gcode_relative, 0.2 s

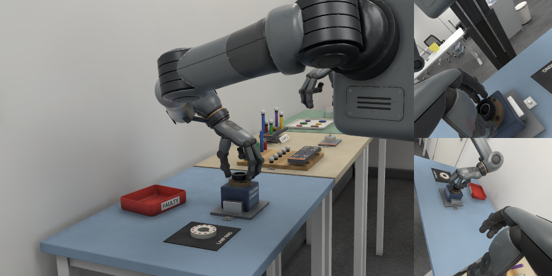R 431 -372 237, 0 2 -100, 60 80 2, 62, tips 17 8 124, 27 86 125, 6 86 125, -13 40 67. L 468 -25 97, -2 -1 -100, 97 25 -2, 45, tips 17 -16 123, 26 -77 125, 6 -79 124, -13 -40 64. Base. Camera -289 897 420, 67 -72 -19, -73 -68 -4

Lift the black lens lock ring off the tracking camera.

T1 G91 G1 X0.0 Y0.0 Z0.0 A0.0 B0.0 C0.0 S62.1
T2 G91 G1 X0.4 Y-0.4 Z0.1 A-0.2 B-0.2 C-23.0 S45.1
